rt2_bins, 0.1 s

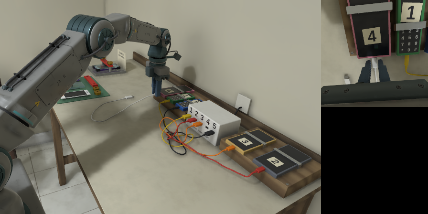R 697 255 874, 4 0 -100, -12 -99 0, 16. Base. Camera 91 -486 1278, 58 68 -44, 78 -62 8

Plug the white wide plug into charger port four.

0 125 128 132 128 129 128 218 128 128 128
